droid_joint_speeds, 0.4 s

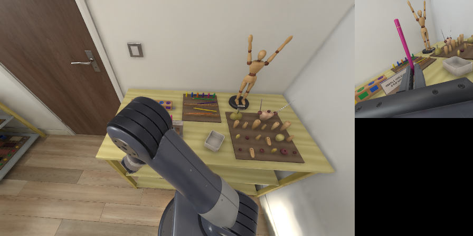R joints -67 50 104 -76 97 155, 385 212 140, 78 -63 0, -63 -78 -1, 6. Torso joints 441. Base. Head 4 50. Camera 17 160 662, 64 4 -76, 7 -100 0

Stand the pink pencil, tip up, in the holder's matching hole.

[0.03, -0.40, -0.07, -0.13, 0.02, -0.74, 1.00, 0.000, 0.000, 0.000, 0.000, 0.00, 0.00]
